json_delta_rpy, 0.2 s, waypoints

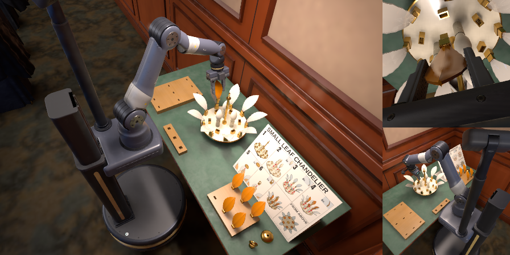R 547 31 208, -2 -26 -96, 100 -3 -1, 48. Base. Camera -55 -752 1096, 31 55 -78, 88 -48 1

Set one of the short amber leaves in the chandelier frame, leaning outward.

{"arm": {"position": {"x": 3.7, "y": 3.8, "z": -36.4}, "rotation": {"roll": 0.3, "pitch": -0.1, "yaw": 0.9}, "grip": 0.27}, "base": {"forward": 0.0, "left": -0.1, "turn_left": 0.0}}
